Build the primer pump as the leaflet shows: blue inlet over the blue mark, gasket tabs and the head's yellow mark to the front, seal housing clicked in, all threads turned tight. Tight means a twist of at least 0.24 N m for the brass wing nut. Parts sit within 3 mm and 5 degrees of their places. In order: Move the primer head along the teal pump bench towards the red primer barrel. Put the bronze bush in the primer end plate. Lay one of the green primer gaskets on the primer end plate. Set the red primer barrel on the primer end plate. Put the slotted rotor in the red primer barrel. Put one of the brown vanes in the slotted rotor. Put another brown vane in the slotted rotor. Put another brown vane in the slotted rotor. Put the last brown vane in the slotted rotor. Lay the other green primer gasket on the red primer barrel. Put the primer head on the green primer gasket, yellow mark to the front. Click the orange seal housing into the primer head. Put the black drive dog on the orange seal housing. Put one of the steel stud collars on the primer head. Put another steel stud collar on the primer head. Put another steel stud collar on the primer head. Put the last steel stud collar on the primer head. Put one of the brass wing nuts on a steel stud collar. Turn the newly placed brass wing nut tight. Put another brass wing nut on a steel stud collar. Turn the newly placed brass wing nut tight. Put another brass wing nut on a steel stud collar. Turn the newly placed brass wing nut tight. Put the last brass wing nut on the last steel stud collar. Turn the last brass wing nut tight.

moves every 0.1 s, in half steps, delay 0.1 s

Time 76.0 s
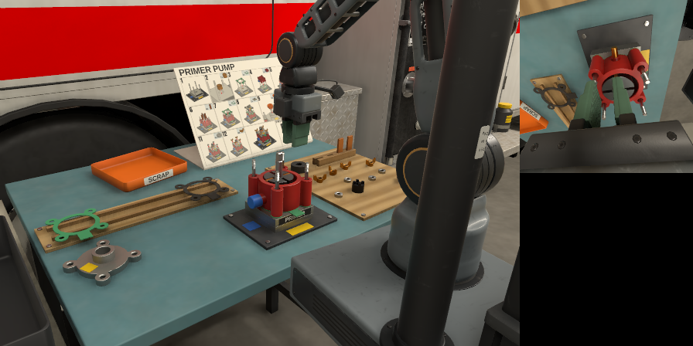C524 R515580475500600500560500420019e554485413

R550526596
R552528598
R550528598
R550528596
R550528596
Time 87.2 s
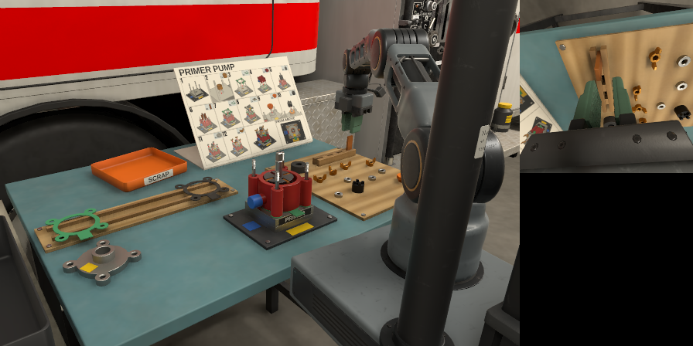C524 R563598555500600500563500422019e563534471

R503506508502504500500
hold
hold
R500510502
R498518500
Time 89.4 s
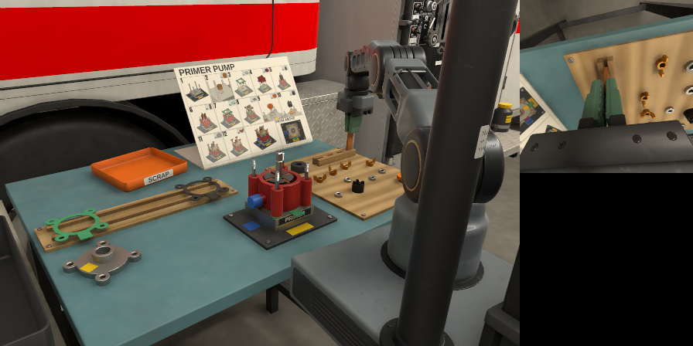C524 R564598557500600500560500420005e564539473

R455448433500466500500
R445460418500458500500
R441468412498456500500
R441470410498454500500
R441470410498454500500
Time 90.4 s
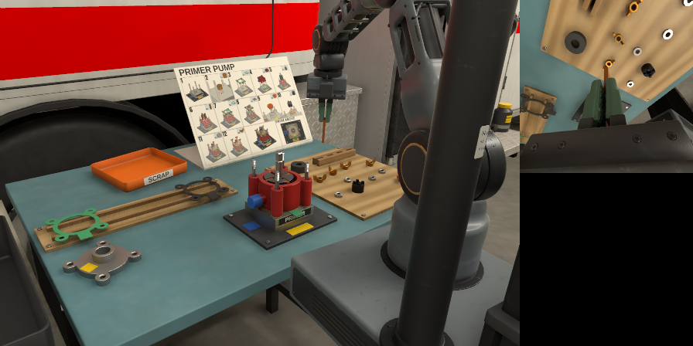C524 R535579515501600501599500484005e554497441

R439470411498454500500
R439470413498454500500
R439468413498454500500
R439470413498454500500
R439472413498454500500
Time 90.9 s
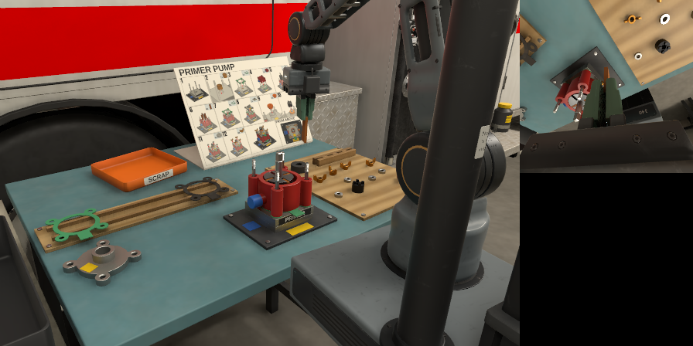C524 R519571491500600501597499526005e553488423

R441480412498456500500
R446506422498460500500
R455532437500466500500
R473546464498480500500
R489544487
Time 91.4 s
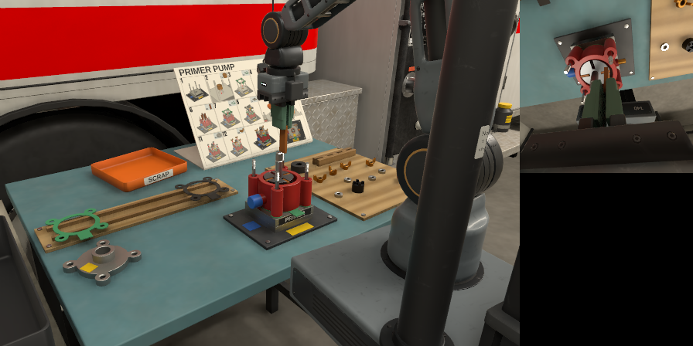C524 R506572472500600501581499558005e553485412

R498528500
R500510502
hold
hold
R492504495
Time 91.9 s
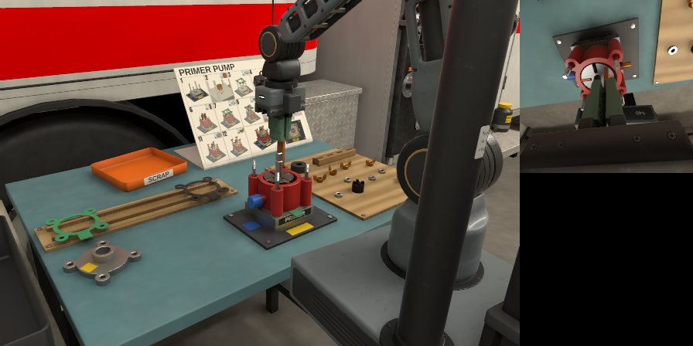C524 R505577471500600500581500559005e551486413

R483510487
R479514484502502500500
R479514486
R487514491
R496516496
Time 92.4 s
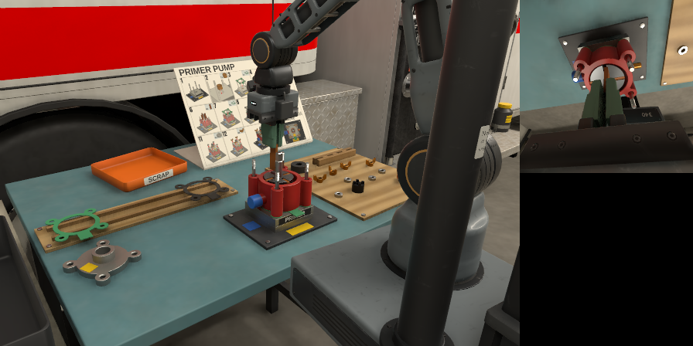C524 R501580468500600501581499558005e550486414

R500520500
R500526500
R500542500
R500556500
R500554502
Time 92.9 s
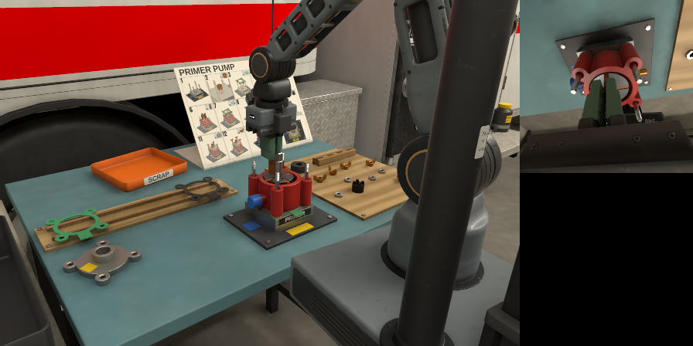C524 R501588468500600501581499558005e547487416

R500538502
R500518500
R500506500
hold
hold
R500500500500500500530
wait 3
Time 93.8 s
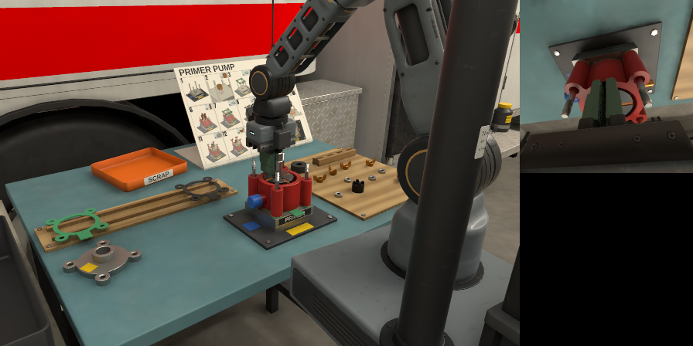C524 R501595468500600501581499558005e544489420

hold
hold
hold
hold
hold
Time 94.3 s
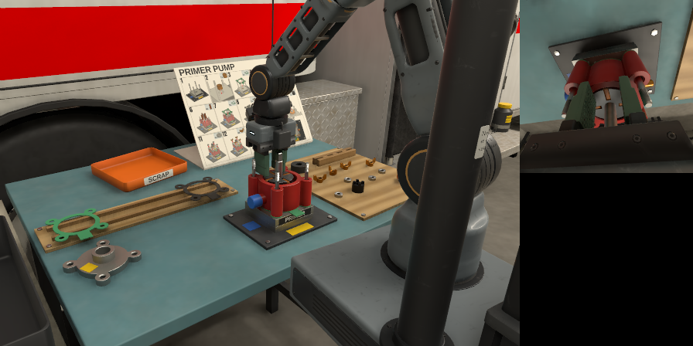C524 R501595468500600501581499558035e544489420

hold
R502488500
R502466500
R500444500
R500430500
R483434493
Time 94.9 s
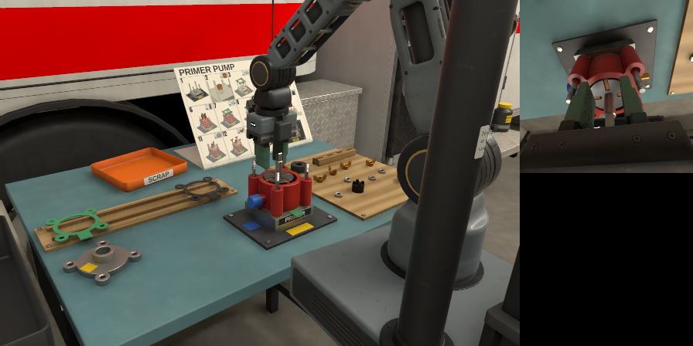C524 R501588468500600501581499558035e546488417

R457450483
R430478473
R413510465498500500500
R407530463
R405540463
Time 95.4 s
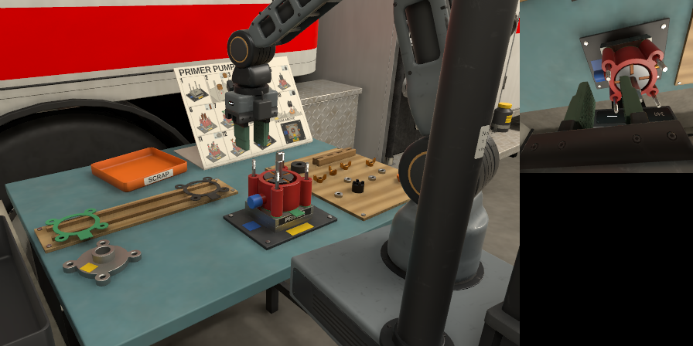C524 R488579463500600500581499558035e544488415

R405542461
R405542461
R407542463500498502500
R407544463
R407544463
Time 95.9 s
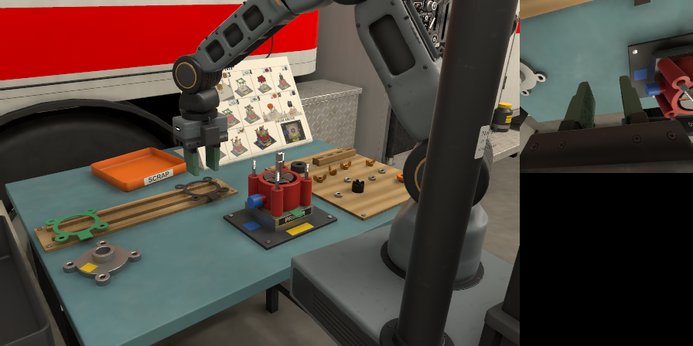C524 R463589453501600500581499559035e527496418

R405544461
R405544463
R407542463
R407542463
R407544463
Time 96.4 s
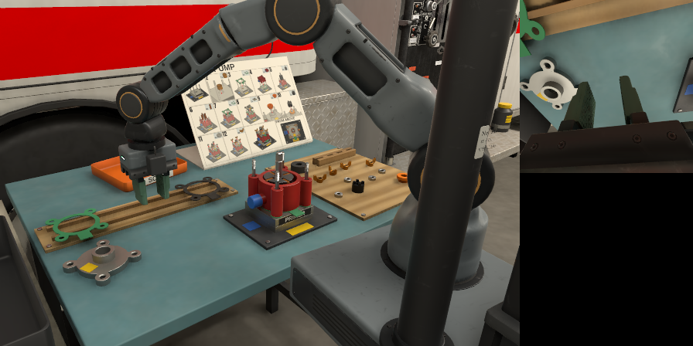C524 R439600443500600500581499559035e508510418

R407544463
R409542465
R421536470500498502500
R440528479
R465516489
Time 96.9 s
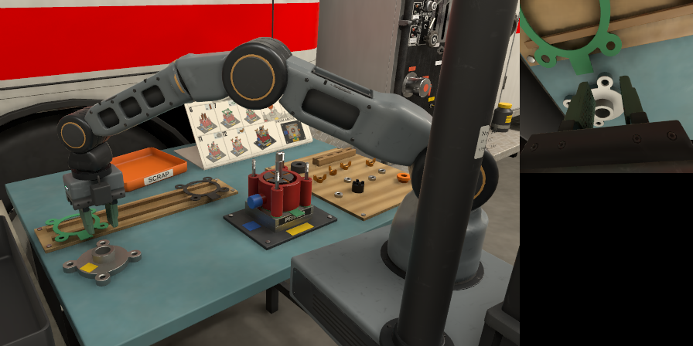C524 R415611434500600501581499559035e493533415

R486506495
hold
R500500500
hold
R500506502
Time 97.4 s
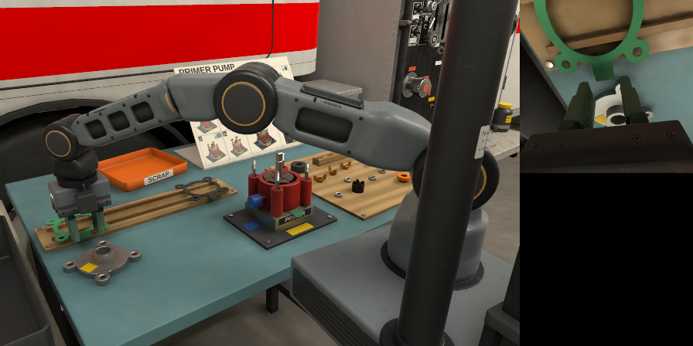C524 R410613432500600501580500560035e490540414

R500512502
R500520502
R500520500
R500514500
hold
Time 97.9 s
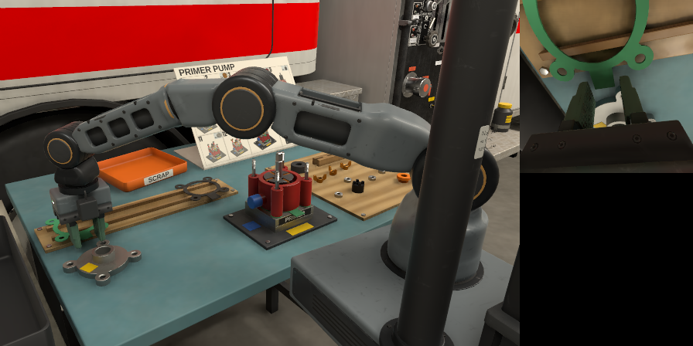C524 R410617432500600501580500560035e490542414

R500502500
hold
hold
R502500500498500498485
hold
R500500500500500500500
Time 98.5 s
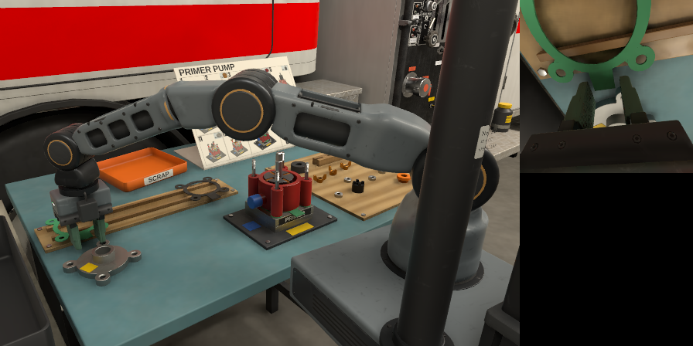C524 R411617432500600500580500560035e490543414

hold
hold
hold
R500496502
R500490502
R512478503
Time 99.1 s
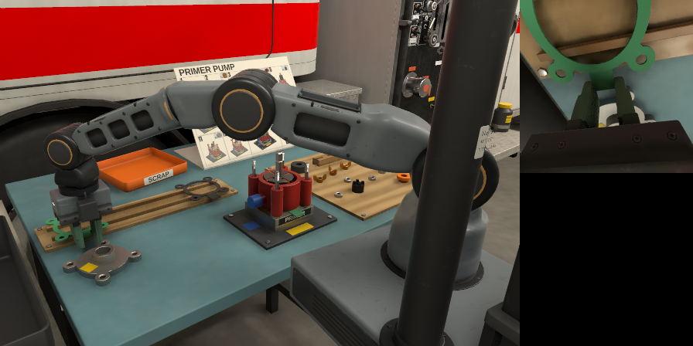C524 R410617432500600500580500560023e490543414

R534464503
R559454507
R577456510
R587462513
R591464513
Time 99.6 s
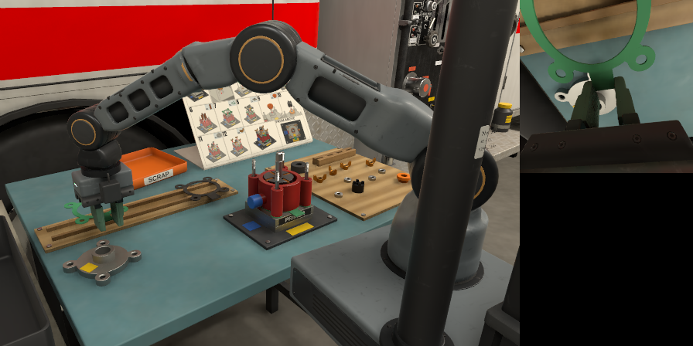C524 R424608434500600500580500560023e497525414

R591464513
R589464511
R589464511
R589464513
R591464513
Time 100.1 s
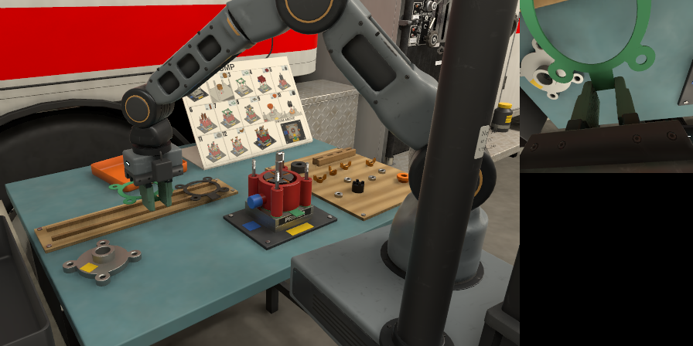C524 R447598437500600500580500560023e513504414

R589464513
R591464513
R589464513
R589464513
R589464511
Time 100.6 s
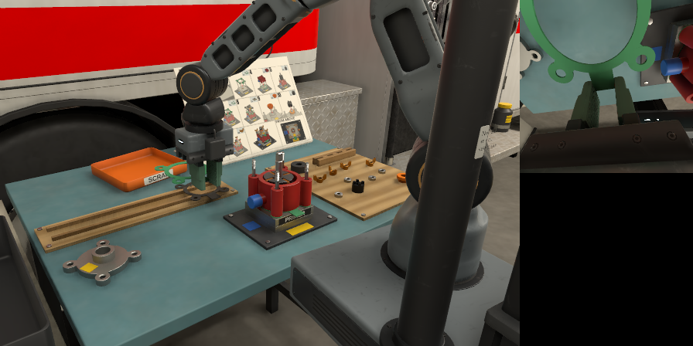C524 R471589440499600500580500560023e532491412

R589466511
R591468513
R591472515
R593476515
R595484515
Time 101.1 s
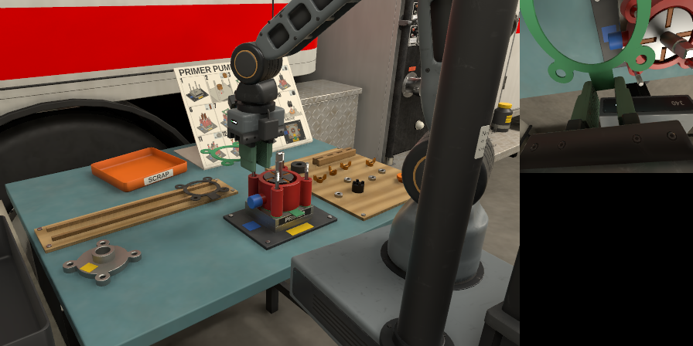C524 R495581443499600500580501560023e552484405

R595492515
R583496512
R565498509
R541500507
hold
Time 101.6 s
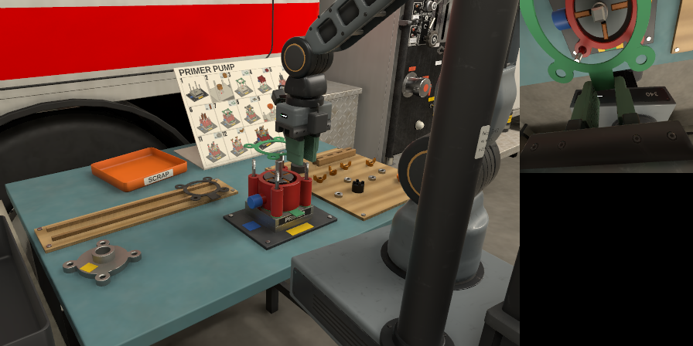C524 R516579445500600500580501560023e566483396

hold
hold
hold
hold
R500512500
R500524500500502500500
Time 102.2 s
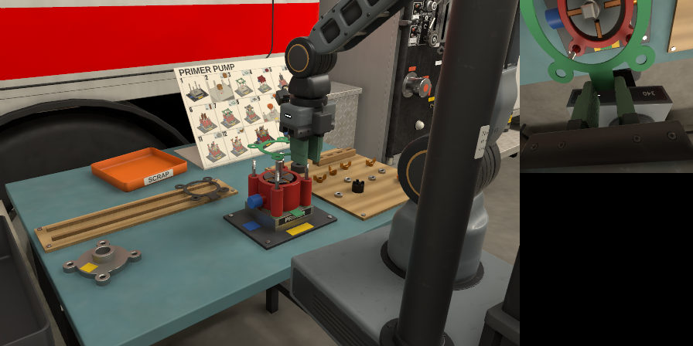C524 R517580446500600500580500560023e567483395

R500530500
R500528500
R502524500
R502518500
R500516500
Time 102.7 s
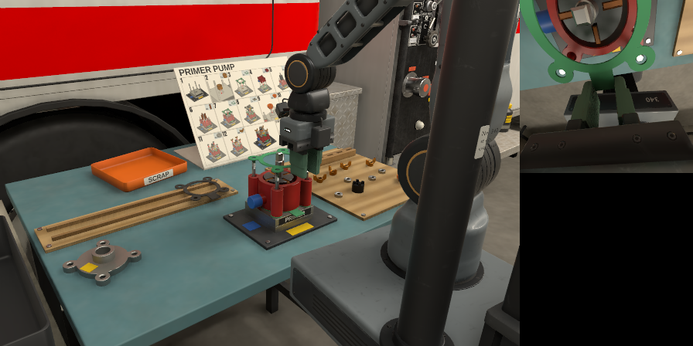C524 R517587446500600500581500559023e563483399

R500518500
R500528500
R500536500
R500534500
R500524500
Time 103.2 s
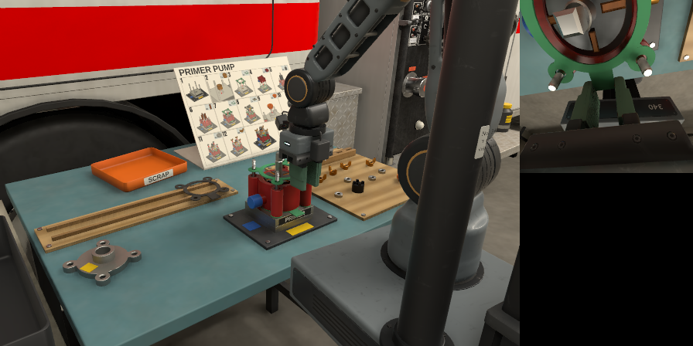C524 R517594446500600500581500559023e559483403

R500512500
R500504500
hold
hold
R500500500500500500529
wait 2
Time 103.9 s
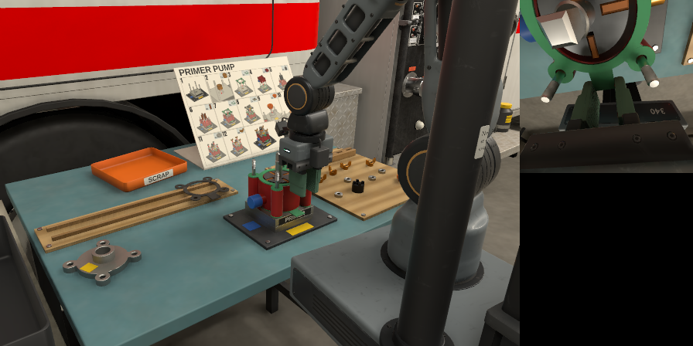C524 R517596446500600500581500559023e557484405

hold
hold
hold
hold
hold
R500494500
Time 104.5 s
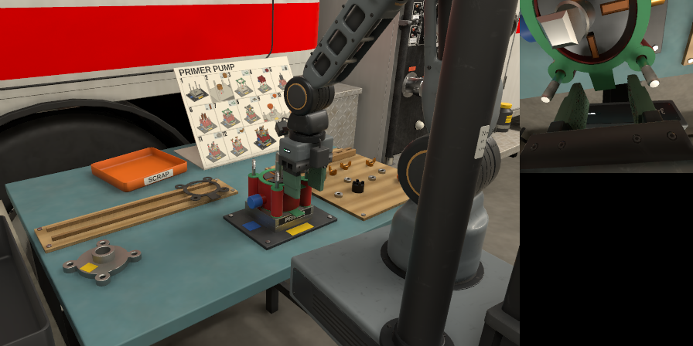C524 R517596446500600500581500559052e557484405

R500486500
R494466498
R486438497500502500500
R459432489500504500500
R426454478500506500500
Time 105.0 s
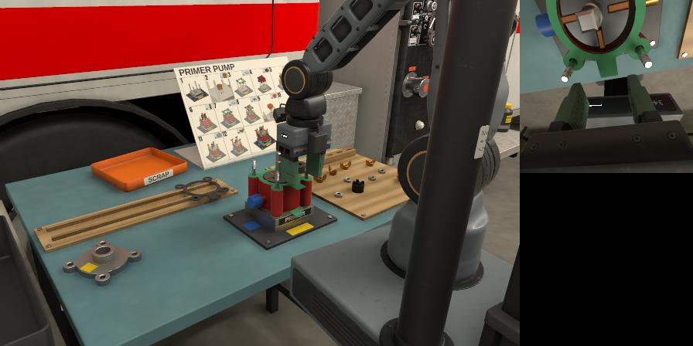C524 R515587445500600500581500558052e561483401

R399484472500510500500
R391504468498510500500
R391518468498510500500
R393528468500510500500
R393536470500510502500
